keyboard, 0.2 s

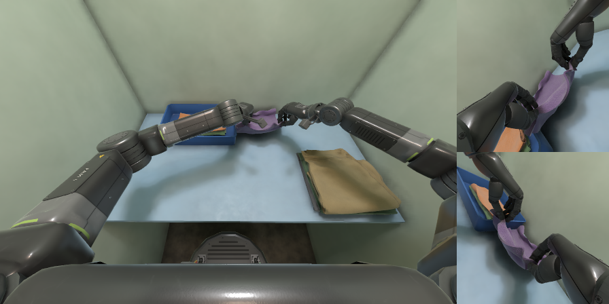R 235 465 498, -15 96 22, -53 -27 81, 1, tips 14 43 122, 16 59 125, 3 58 125, -13 52 122, -28 54 109. L 80 465 502, 11 96 24, -40 27 -87, 0, tips 17 -46 122, 21 -61 126, 4 -59 125, -12 -53 122, -27 -55 109. Base. Head 0 52. Camera 594, 0 81 59, 100 0 0

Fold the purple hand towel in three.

R> f2 w3 x1 L> f2 w3 B -23 -1 0.1
